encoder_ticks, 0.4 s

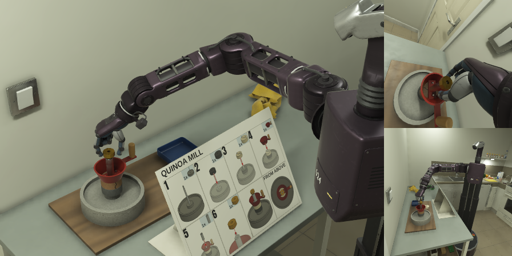R joints 82 72 -100 81 76 -38 23, 535 -438 199, -1 0 -100, 100 -10 -1, 23, tips 12 15 104, 13 64 106, 6 37 54, -8 36 48, -18 35 44. Torso joints 828. Base. Camera 577 884 1175, -16 -81 -57, -98 19 1
2983,2872,911,2972,2909,1618,2312,23,12,15,104,13,64,106,6,37,54,-8,36,48,-18,35,44,828,0,0,2048

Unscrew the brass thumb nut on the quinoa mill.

2974,2784,936,3018,2606,1271,3040,23,13,15,104,13,64,106,6,36,59,-8,36,49,-17,33,47,827,0,0,2048
